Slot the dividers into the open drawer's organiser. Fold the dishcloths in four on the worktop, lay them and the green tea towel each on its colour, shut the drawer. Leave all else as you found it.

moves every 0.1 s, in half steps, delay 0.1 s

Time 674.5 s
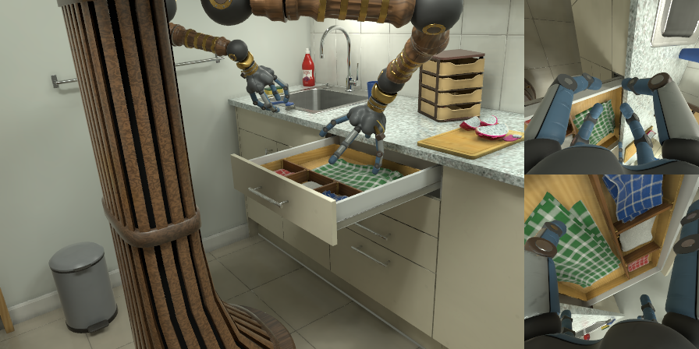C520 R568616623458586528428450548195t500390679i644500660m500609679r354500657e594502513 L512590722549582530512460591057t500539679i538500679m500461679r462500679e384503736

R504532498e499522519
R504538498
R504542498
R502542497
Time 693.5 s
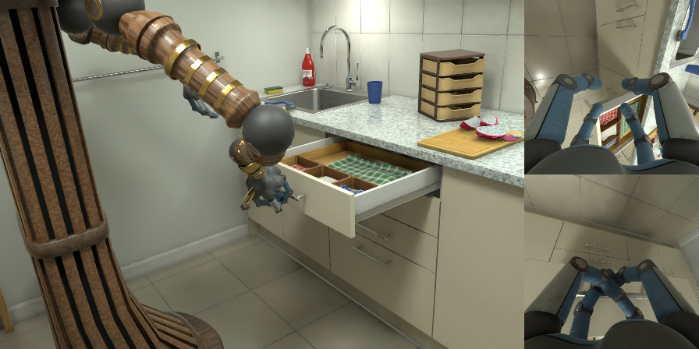C520 R507652606535584542484461591000t500504633i499506652m487504652r504491653e501553482 L449590718549582530511459591057t500539679i538500679m500461679r462500679e322503732

R537502520i519491376m497532373
R536502519i516492377m496533372
R536502519i519492376m497532373
R536502519i517492377m497531372
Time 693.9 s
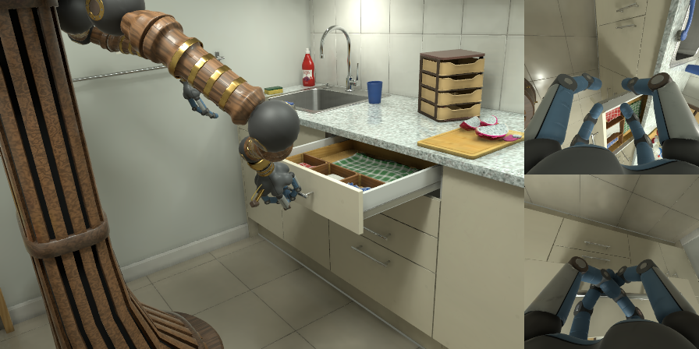C520 R514652611535584542484461591000t500503632i499506651m487504651r504491653e505552487 L449590718549582530511459591057t500539679i538500679m500461679r462500679e321503732

R536500519i514491377m496533373r484504371
R536500519i518492376m497531371
R537500520i515492375m497532373
R537500520t500487525i518491376m496532372
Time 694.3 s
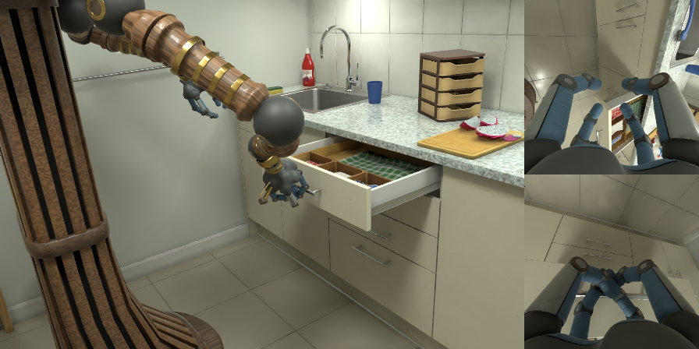C520 R521652615535584542484461591000t500503632i499506651m487504651r504491653e507551490 L449590718549582530511459591057t500539679i538500679m500461679r462500679e321503732

R536500519t500487526i520492375m497532373e519488531
R536500519i517492377m496531373e519486531
R536500519i519491376m496528372e516490529
R536500519t500487525i515491375m496530370e516492529
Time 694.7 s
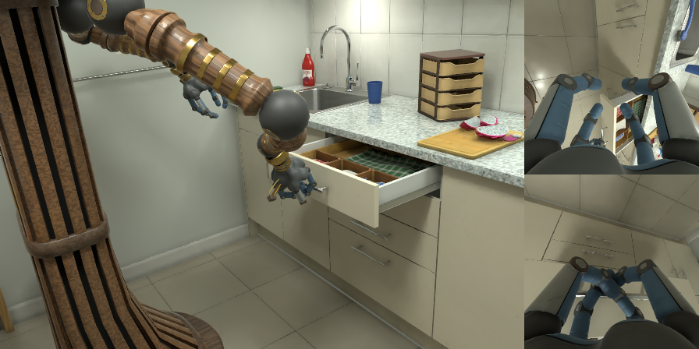C520 R527652619535584542484461591000t500503632i499506651m487504651r504491653e510549495 L449590718549582530511459591057t500539679i538500679m500461679r462500679e321502732

R536500519t500487526i517492377m496529371e516490529
R536500519t500487525i519491376m496530373e515490531
R537502520t500487526i518492376e515490531
R536502519t500487525i517492378m496532372e515490531
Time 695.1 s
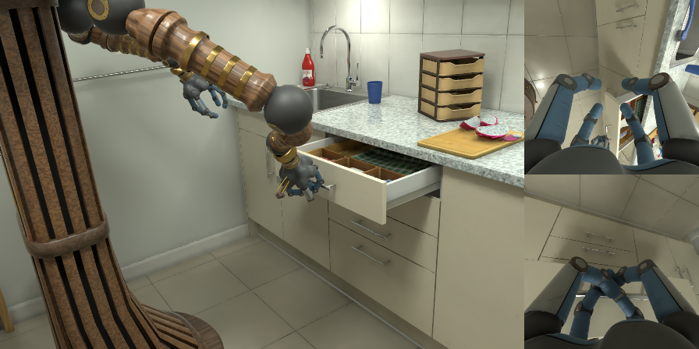C520 R534652623535584542484461591000t500504632i499506651m487504651r504491653e513547499 L449590718549582530511459591057t500539679i538500679m500461679r462500679e321502732

R536500519i514492377m496530370
R536500519t500486526i518491376m497532373r473504370
R536500519i519492375m497529373r464504370
R536500519i520492376m496529371r463503370
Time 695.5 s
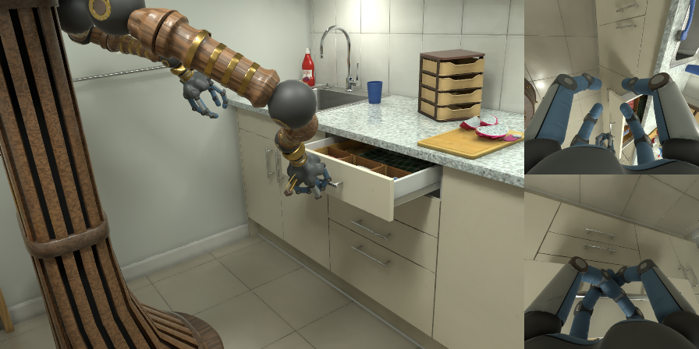C520 R541652628535584542484461591000t500504632i499506651m487504651r504491653e515546505 L449590718549582530511459591057t500539679i538500679m500461679r462500679e321503732

R536500519i517492377m497532373
R536500519i514492376m496530373
R536500519t500487526i515491377m496532373r475503369
R536500519t500487525i514491377m496529371r466503369
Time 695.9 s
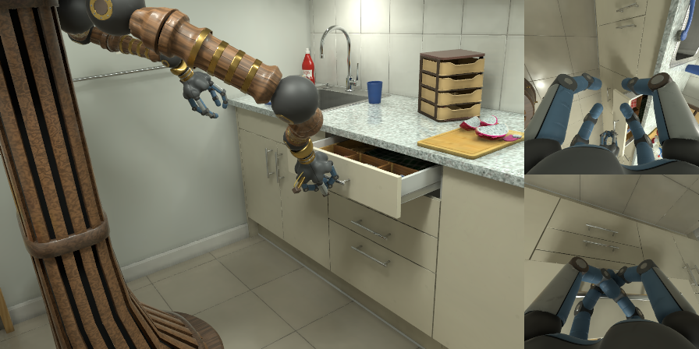C520 R548652632535584542484461591000t500503632i499506651m487505651r504491653e517544510 L449590718549582530511459591057t500539679i538500679m500461679r462500679e321503732

R536500519i519492376m497532373r463502370e513484537
R536500519i519490376m497530372r472503369e513482539
R536500519i516491377m496533373r463503370e512486538
R536500519i518490377m496529370r463502370e510488537
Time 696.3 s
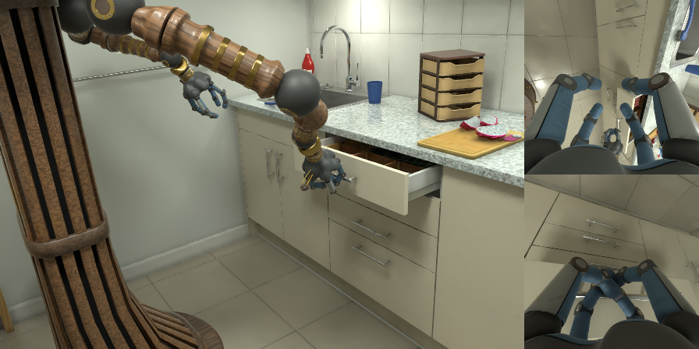C520 R555652636535584542484461591000t500503631i499506651m487505651r504491653e519542516 L449590718549582530511459591057t500539679i538500679m500461679r462500679e321502732

R534500518i519492375m497531373e507488538
R534498518t500487526i516491377m496530373e507488538
R531498515t500487525i518491376m496532373e507488535
R528498513t500487526i518492376m496528371e506490532
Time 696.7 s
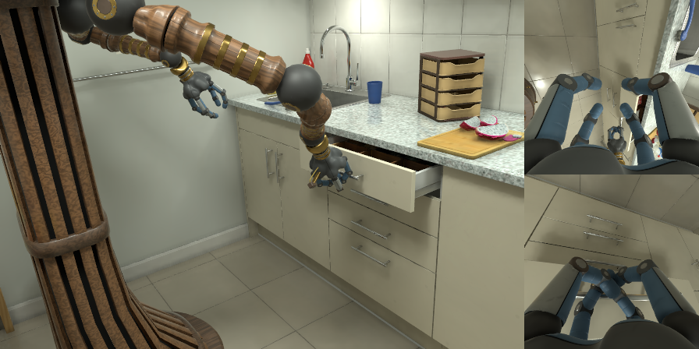C520 R562652641535584542484461591000t500504632i499506651m487505651r504491653e521539523 L449590718549582530511460591057t500539679i538500679m500461679r462500679e321503732

R525498511t500486525i518490376m496529373r463501370e504490528
R521498508t500486526i515491377m496532373e504492528
R517500507i514491377m496530371
R514500505i517492377m497532373
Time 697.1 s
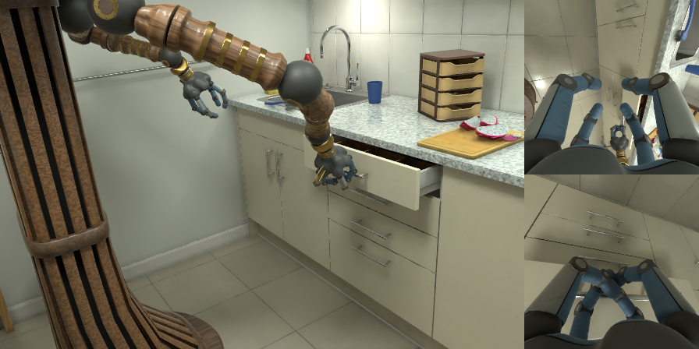C520 R566652643535584542484461591000t500504632i499506651m487505651r504491653e521538526 L449590718549582530511459591057t500539679i538500679m500461679r462500679e321502732

R512500504i519491376m496530374r463500370
Ri517490376m496532373
R506500499i519492375m496530371
Ri518491377m497531373
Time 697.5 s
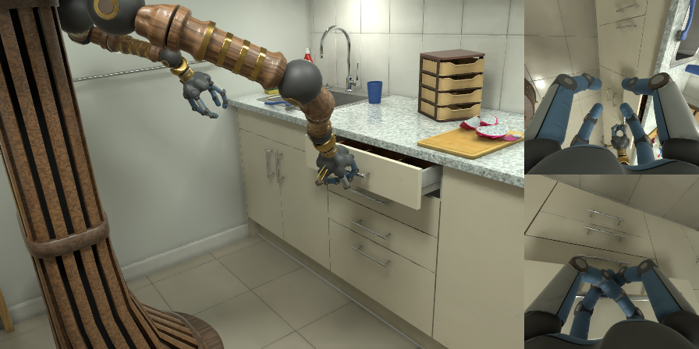C520 R567652644535584542484461591000t500504632i499506651m487505651r504491653e522538528 L449590718549582530511460591057t500539679i538500679m500461679r462500679e321503732

Ri516491377m497529373r463499370
Ri519491376m496529371r463498370
Rt500487526i519490376m497531373
R506498499t500487525i515491375m496529373
R512498501499502502500t500487526i518491376m496532373
R515498503i516492377m496529371r463497370
R515498503t500487525i519492375m497531373
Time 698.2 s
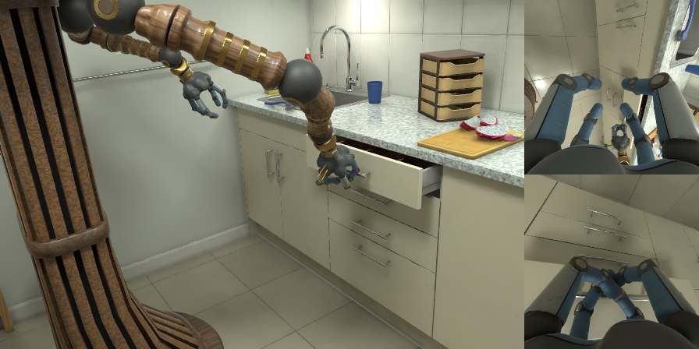C520 R568652644535584542484461591000t500503631i499506651m487505651r504491653e522538529 L449590718549582530511460591057t500539679i538500679m500461679r462500679e321503732

R515498503i515491375m496530374r477501370
R515498503t500487526i518491376m496532373r482503371
R515498503t500487525i515491376m496529371r471503370
R513498502t500487526i518491376m496531373r463502370
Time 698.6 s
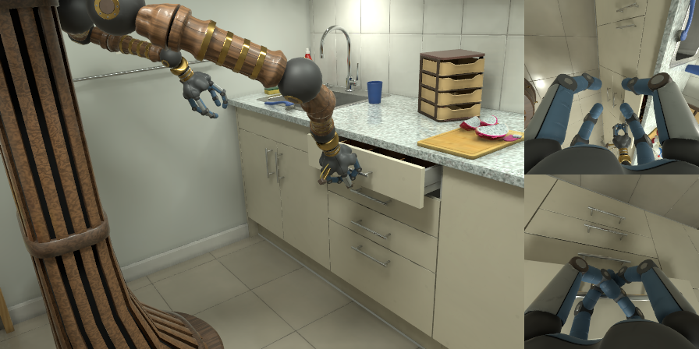C520 R571652646535584542484461591000t500503631i499506651m487505651r504491653e522537531 L449590718549582530511459591057t500539679i538500679m500461679r462500679e321503732

R513498502i516492377m495532373
R515498503i519492375m496533374
R515498503t500486526i518490376m495529371
R515498503i515491376m495530373r462501370
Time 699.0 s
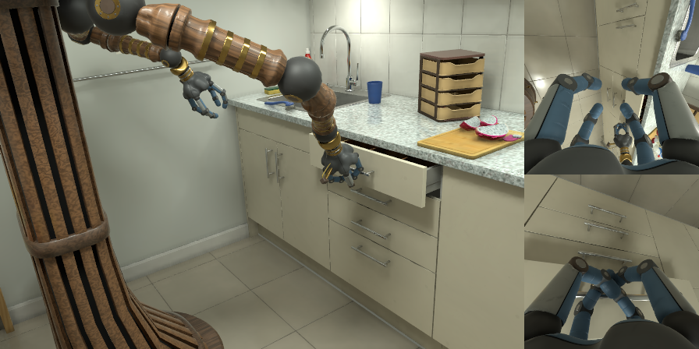C520 R573652647535584542484462591000t500504632i499506651m487505651r504491652e522537534 L449590718549582530511460591057t500539679i538500679m500461679r462500679e321503732

R515498503i518492376m496530373
R515498503i514491376m497531373
R515498503i516492377m495532373
R513498502m496529373r463500370
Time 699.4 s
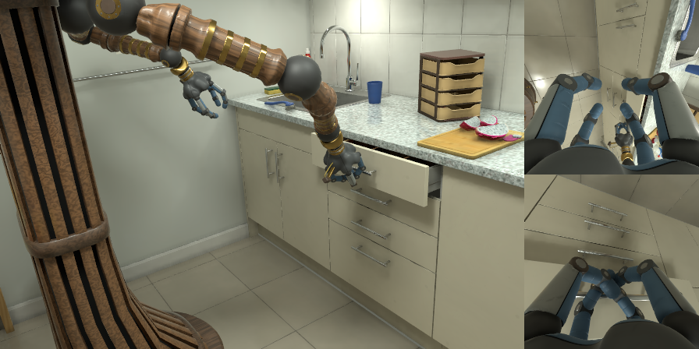C520 R575652648535584542484462591000t500503631i499507651m487505651r504492653e522536535 L449590718549582530511460591057t500539679i538500679m500461679r462500679e321503732

R513498502i517490377m497531373
R512498504t500487526i517491377m496530374r470501370
R514498505t500487525i515490375m497531373r463501370
R514498505t500487527i517491377m496531373
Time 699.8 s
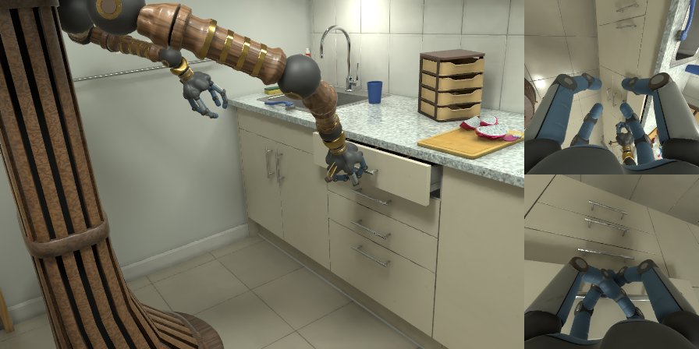C520 R577652649535584542484462591000t500503631i500507651m487505651r504492653e522536538 L449590718549582530511459591057t500539679i538500679m500461679r462500679e321503732

R512498504t500487526i519492376m497531373e501490526
R513498502t500487525i519491376m497530372r469502370
R513498502t500487526i517490376m496532374r467502370
R512498504t500487525i517491377m496529371r462502370
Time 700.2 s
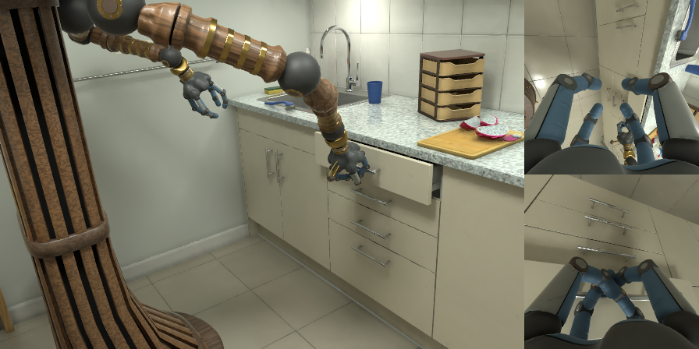C520 R579652651535584542484461591000t500503631i500507651m487505651r504492653e522535540 L449590718549582530511460591057t500539679i538500679m500461679r462500679e321503732

R512498504t500487526i519492376m496532373
R512498504m497532373
R512498504t500486526i517491376m495532373r462501370
R513498502i515492377m495529371
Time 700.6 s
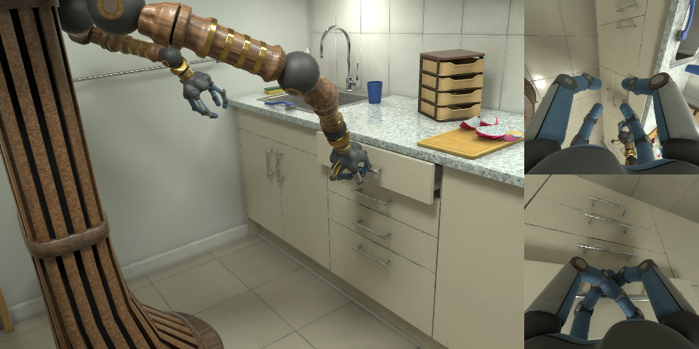C520 R581652652535584542484461591000t500504631i500506651m487505651r504491652e522535543 L449590718549582530511459591057t500539679i538500679m500461679r462500679e321503732

R515498503t500486526i514491377m495529373
R513498502i517492377m495530374
R513498502i519492376m495532373r462501371
R512498504m495529373r462500371
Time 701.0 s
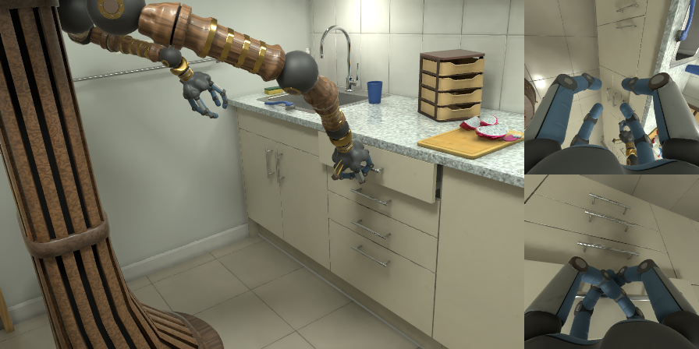C520 R583652653535584542484462591000t500505632i500506651m488505651r504491652e521534545 L449590718549582530511460591057t500539679i538500679m500461679r462500679e321503732

R512498504i515491378m496528372
R512498504t500487526i518491375m496531374
R512498504t500487525i517491378m495532373r462499371
R512498504t500487527i516490376m495532374
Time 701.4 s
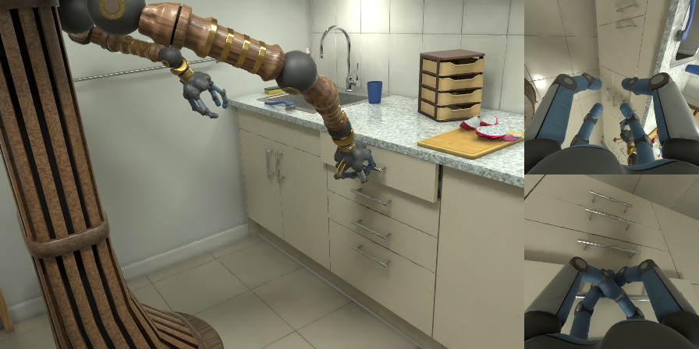C520 R585653654535584542484462591000t500503630i500507651m488505651r504492652e521535548 L449590718549582530511459591057t500539679i538500679m500461679r462500679e321503732

R510498503i517490377m496529371r462498371
R510498503t500488525i518490376m495532373
R510498503i516491377m496529371
R510498503t500489524i515490375m497528373r462497371
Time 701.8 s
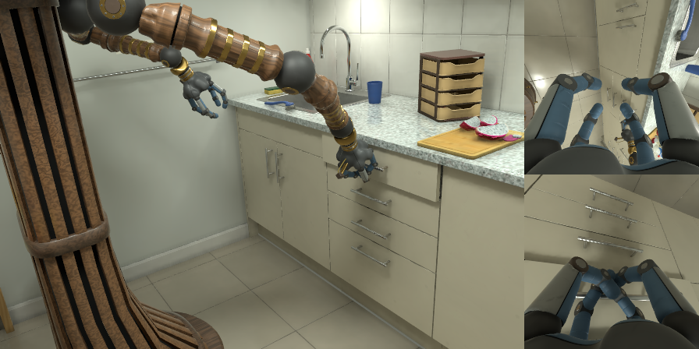C520 R587653656535584542484461591000t500503630i500507651m488505651r504492652e520535550 L449590718549582530511460591057t500539679i538500679m500461679r462500679e321503732

R510498503t500488525i518490377m496529371
R510498503i515490378m496531373
R510498503t500488524i519491376m495531373r469499370
R510498503t500488525i514490375m496529373r479502371
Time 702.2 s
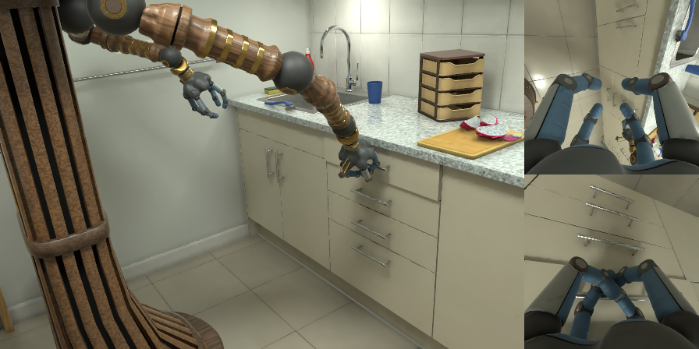C520 R590653657535584542484462591000t500503631i500507651m488505651r504492652e519536554 L449590719549582530511460591057t500539679i538500679m500461679r462500679e321503732

R508498503t500488524i518490376m496531374r482503372
R505496504i515490378m501521372r483503372
R503496502t500488525i519491376m505510372
Rt500487525i514490375m506508375
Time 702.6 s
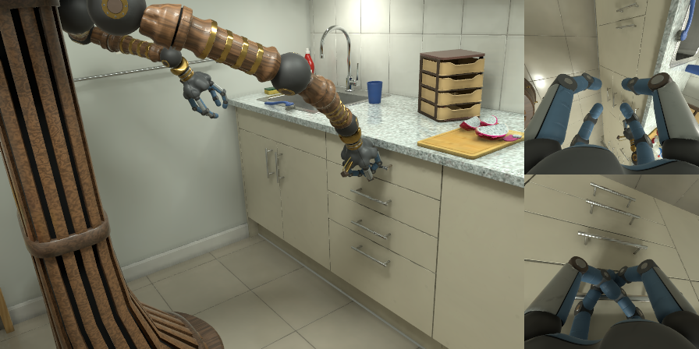C520 R592653658535584541485462591000t500504630i500507651m488505651r504491651e518536556 L449590718549582530511460591057t500539679i538500679m500461679r462500679e321503732

Rt500487525i518490377m507516371r479503372
Ri515490378m505529373r476503371
Ri519492376m505527371r469503371
R500496497t500489525i514490375m505530372r462502371
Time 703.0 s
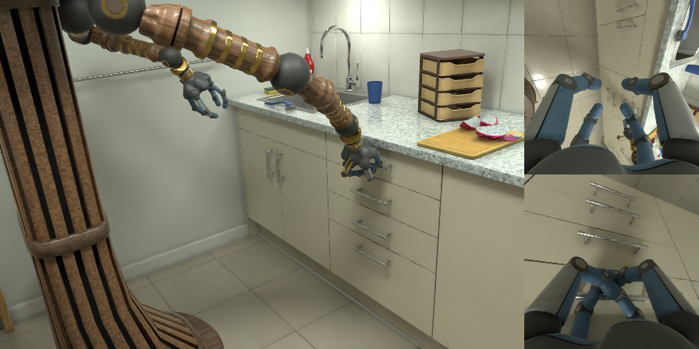C520 R592653658535584541485462591000t500503630i500507651m488505651r504492652e517537557 L449590718549582530511460591057t500539679i538500679m500461679r462500679e321502732

R501496498t500486529i517490377m503531372
R501494498t500488526i518491376m504531373r462501371
R503494500t500487526i514490375m504530372
R504494501t500489525i516491378m501532373
R506494502t500487528i515490376m501529372
R508494503t500489526i517491378m501529371r462500371
R498498496t500489524i513491378m500532373
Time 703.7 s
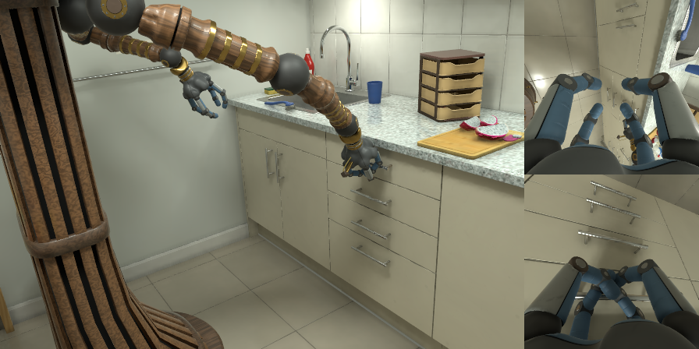C520 R592653659536584542484462591000t500503630i500507651m488505651r505492652e517537557 L449590718549582530511459591057t500539679i538500679m500461679r462500679e321503732

R498496496t500488525i514490375m499530373
Rt500488524i518490377r468500371
Rt500488525i516491378m498531373r465501371
Ri519491376m498529373r462501372
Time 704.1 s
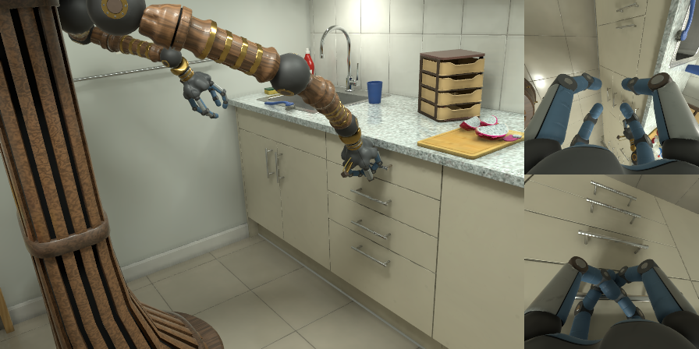C520 R592653658536584542485461591000t500503630i500507651m488505651r505492651e517537556 L449590719549582530512460591057t500539679i538500679m500461679r462500679e321503732

Rt500488526i518490377m498531374
R497494498t500488525i516490377m496532374
R494494495t500488526i518492376m495529373r462500372
R487494491i514490376m496529372r468501371
